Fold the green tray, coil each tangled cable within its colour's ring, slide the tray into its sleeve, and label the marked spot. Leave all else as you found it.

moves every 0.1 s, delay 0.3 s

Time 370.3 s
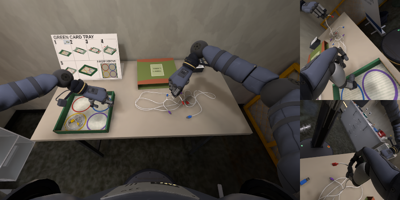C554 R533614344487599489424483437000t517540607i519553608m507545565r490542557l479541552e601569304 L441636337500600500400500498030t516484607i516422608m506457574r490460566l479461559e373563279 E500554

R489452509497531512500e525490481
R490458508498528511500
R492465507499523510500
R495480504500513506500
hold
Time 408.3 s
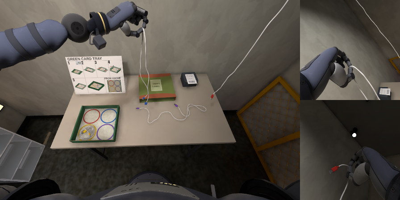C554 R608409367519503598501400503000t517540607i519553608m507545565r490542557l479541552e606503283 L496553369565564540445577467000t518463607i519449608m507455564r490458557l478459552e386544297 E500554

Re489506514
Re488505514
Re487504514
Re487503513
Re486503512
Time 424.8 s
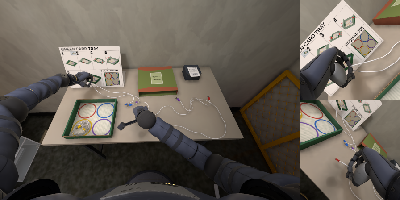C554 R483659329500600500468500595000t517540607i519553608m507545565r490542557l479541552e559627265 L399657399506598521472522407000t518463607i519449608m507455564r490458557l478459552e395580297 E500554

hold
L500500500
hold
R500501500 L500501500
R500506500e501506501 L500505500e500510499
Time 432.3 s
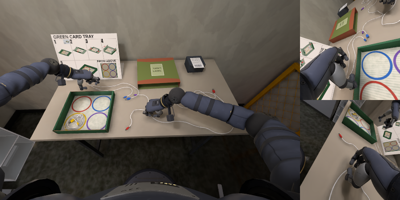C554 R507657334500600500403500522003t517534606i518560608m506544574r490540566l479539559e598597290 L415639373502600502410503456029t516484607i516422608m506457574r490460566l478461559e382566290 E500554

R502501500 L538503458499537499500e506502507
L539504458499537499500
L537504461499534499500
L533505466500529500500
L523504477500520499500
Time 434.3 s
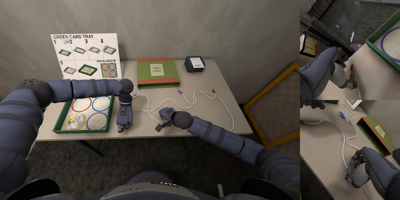C554 R521662329499600500464500593003t517534606i518560608m506544574r490540566l479539559e601613267 L467657322501600505522495597029t516484607i516422608m506457574r490460566l478461559e414575311 E500554

hold
R499500500
hold
hold
R499501500
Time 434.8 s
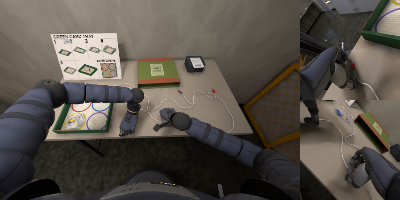C554 R521662329500600500468500595003t517534606i518560608m506544574r490540566l479539559e600614266 L471662319503600505546494589029t516484607i516422608m506457574r490460566l478461559e421577312 E500554

hold
hold
hold
R500504500 L500504499
R500509500 L501508499
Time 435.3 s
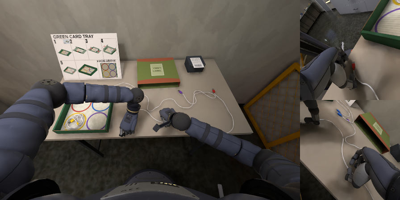C554 R520662329500600500468500595003t517534606i518560608m506544574r490540566l479539559e600614266 L471662319503600505545494589029t516484607i516422608m506457574r490460566l478461559e421577312 E500554

R500510500 L501509499
R501508500500498500500 L500507500500497500500
R504504503500491500500 L500504502501484500500
R509502507500483500500 L500502504501469500500
R513502510500477500500i500500501 L500502506500456499500e477505489
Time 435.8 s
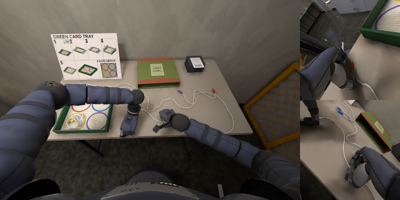C554 R520665329500600500467500595003t517534606i518560608m506544574r490540566l479539559e599614266 L471665318503600505545494589029t516484607i516422608m506457574r490460566l478461559e421578312 E500554

R514502511499474500500 L500502507500448499500e471504486
R514502511499475500500 L500502508500445500500e468504483
R513502510500477500500t500500501 L500502507500444500500e465504479
R511502509500480500500i499501502 L499502507500444500500t501501500i499499502e464502477
R510502509500482499500 L498502507500446499500i499498502e465500476
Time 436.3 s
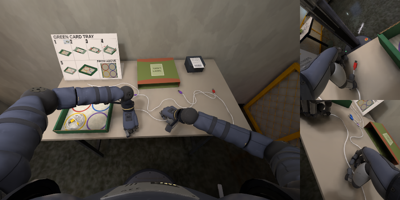C554 R525666333500600500436500577003t518534606i519559607m506544574r490540566l479539559e607606271 L471665321499600506478494597028t515484607i516423607m506457574r490460566l478461559e413581308 E500554

R509502508500485499500 L498502507500450499500e469498478
R508502506499488500500 L499502506500455500500
R506502503499493500500 L499502505500460500500
Ri500501501 L499502504501465500500
L499502503501470500500i499497502
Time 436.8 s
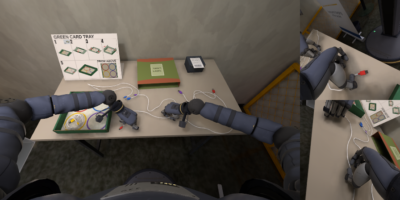C554 R530666338500600500414500550003t518534607i518559608m506544574r490540566l479539559e612594280 L471665324494600501405494531029t516484607i516423607m506457574r490460566l478461559e394581296 E500554

L499502503500474500500
Ri499501501 L499502503500476500500
L499503503500477500500
L499503503500476501500
L499503503500475501500
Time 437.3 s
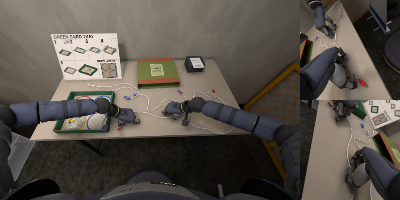C554 R530666338500600500413500549003t518534607i518560608m506544574r490540566l479539559e612593281 L471665326495600499402495483029t516484607i516423608m506457574r490460566l478461559e388579291 E500554

L498503504500474501500
L498503504500471501500
L498503504500468501500
L498503504500465501500i499497501e507525485
L498503505500460501500e512527488
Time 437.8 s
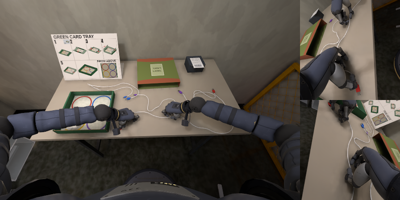C554 R530666338500600500413500549003t518534607i518560608m506544574r490540566l479539559e612593281 L471665327496600496422494438030t516484607i516423608m506457574r490460566l478461559e385587283 E500554

L499503505500456501500e518529491
L499502504499457501500
L499501504499463501500i499497502
Ri500500501 L500494503500480501500
L501487502500500501500
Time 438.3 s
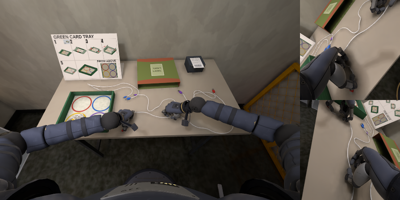C554 R530666338500600500413500549003t518534607i518560608m506544574r490540566l479539559e611594281 L471665329500600494481494402030t516484607i516422607m506457574r490460566l478461559e392601277 E500554

L500486502500524500500i500500499
Rt500500499 L499491501500542500500i501502499
L498495501500548500500e476464510
L499498501500546500500e483464515
Ri499501501 L500499501500542499500
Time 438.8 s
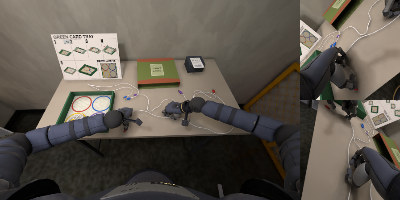C554 R530666338500600500413500549003t518534607i518560608m506544574r490540566l479539559e612593280 L471661329498600494467494406031t516484607i516420608m506457574r490460566l478461559e390598278 E500554

L500499501500538499500i500501499
L500499501500533499500
Rt500500501 L501500501500530499500
L501500500500529500500
L501500500500530500500
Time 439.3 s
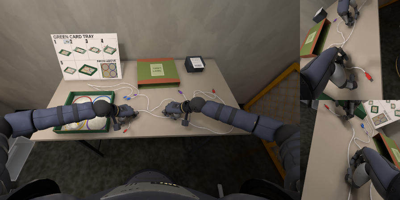C554 R530666338500600500413500549003t518534606i518560608m506544574r490540566l479539559e612593280 L470660330495600497415494448030t516484607i516422608m506457574r490460566l478461559e385584285 E500554

L500500500500532500500
L501500500500535500500
L501500500500540500500
L502500500499545500500
L502500500500549500500
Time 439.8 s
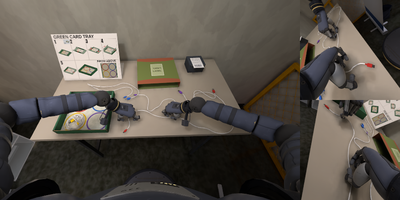C554 R530666338500600500413500549003t518534607i518560608m506544574r490540566l479539559e612593280 L471660330494600500400494501030t516484607i516422607m506457574r490460566l478461559e389578292 E500554

L501500500500552500500e534501524
L501501499500554500500
L500501500500554500500
L500502500500548500500e534497518
L500503500500539501500
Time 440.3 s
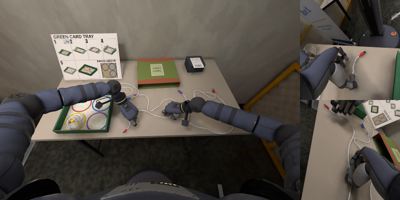C554 R530666338500600500413500549003t518534607i518560608m506544574r490540566l479539559e612593280 L471660330497600505445494583030t516484607i516422607m506457574r490460566l478461559e406581305 E500554

Rt500500499 L500502500500523501500
hold
hold
Rt500500501i499501500
Rt500500501
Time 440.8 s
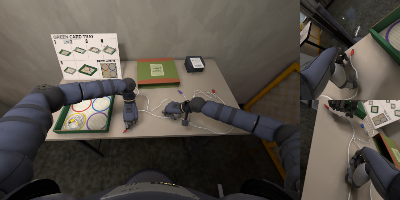C554 R530666338500600500413500549003t518534606i518560608m506544574r490540566l479539559e611593280 L471661330500600506498494600030t516484607i516422607m506457574r490460566l478461559e417580310 E500554

hold
L500500500500498500500t500497499i500503500
R500502500i499501501 L500501497499485500500t501488499i501511500
L500501495497470499500i501512501
Rt500499500 L500500493496457498500t501490500i501511501e468504483
L500500492497449498500i501505500e460502478
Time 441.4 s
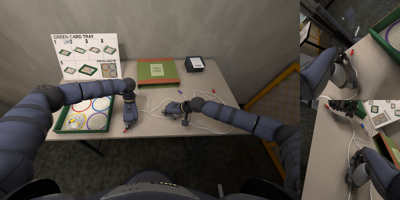C554 R530666338500600500413500549003t518535606i518560607m506544575r490540566l479539559e611593280 L471661330500600506497494600029t516484607i516423607m506457574r490460566l478461559e417580310 E500554

L500501492498448499500t501497500i501503499e458502473
Ri499501502 L500501493499451499500t500501500e461501472
L500501494500456499500t499504499i500504499m500500498r500500498l501500499e466499473
L500503494500460499500t500498500i500501500m499500500r500500499l501500500e472498476
L500504495500468499500t500498500i500501500m500500499e479497482
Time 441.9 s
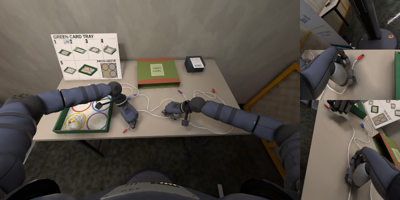C554 R531666338500600500413500549003t518534606i518560607m506544575r490540566l479539559e612594280 L472661326499600500423499563008t518470606i518437608m506457574r490460566l478461559e397582298 E500554

Ri499502501 L500504496500476499500t501499501i500499501m500500501r500500501
L501501499500486499500t500500499i500501500
Lt500499500i499499500
Ri499502502 L500500500500499500500t500498500i500499500
hold
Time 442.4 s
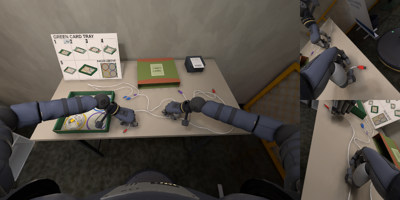C554 R530666338500600500413500549003t518534606i518559608m506544574r490540566l479539559e612593281 L472662323500600500401500512007t517470606i518438607m506457574r490460566l479461559e388581290 E500554

hold
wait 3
L500501501
hold
Ri499503502
hold
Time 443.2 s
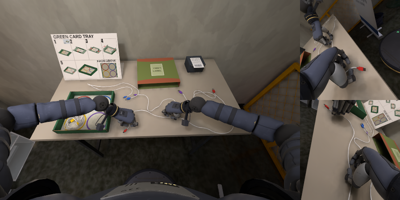C554 R530666338500600500413500549003t518534606i518560608m506544574r490540566l479539559e612593280 L471662323501600500400501507006t518469606i518437608m506457574r490460566l479461559e387581289 E500554

hold
L500504500
L500508500
L500510500
L500508500
L500505500
hold
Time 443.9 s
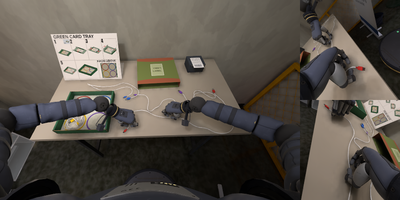C554 R530666338500600500413500549003t518534606i518560608m506544574r490540566l479539559e612593280 L471664323501600500400501507006t518469606i518437608m506457574r490460566l479461559e388582289 E500554

Li499500501
hold
Lt500497500i500503501
Lt500495501i500504501
L499503501500500501500
Lt500497500i500504500
